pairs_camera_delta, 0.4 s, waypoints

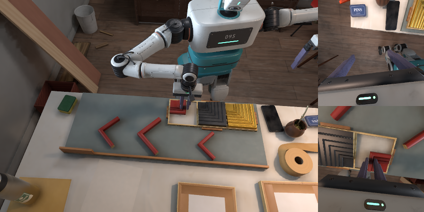R 130 2 1082, 1 53 85, -100 -6 5, 20. L 711 -201 1017, 1 53 85, -99 14 -8, 128. Base. Camera 975, -1 -53 -85

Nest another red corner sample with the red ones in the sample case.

R: position x=+0 y=-2 z=-3 rotation rx=+0.2 ry=+0.0 rz=+0.2 grip=+7 | L: position x=+0 y=+0 z=+0 | base forward=+0 left=+0 turn_left=+0.0
